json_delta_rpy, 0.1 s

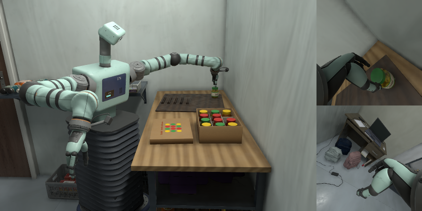R 531 -584 143, 0 0 -100, 33 -94 -1, 38, tips 12 5 104, 13 73 105, 5 37 62. L 411 727 107, 0 0 -100, 53 -85 0, 37, tips 12 -5 105, 13 -73 106, 5 -36 62. Base. Camera 1117 -974 546, -56 77 -31, 82 57 -4

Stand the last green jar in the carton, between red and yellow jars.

{"right": {"grip": 0.48}, "left": {"position": {"x": -0.4, "y": 0.6, "z": -0.5}}}
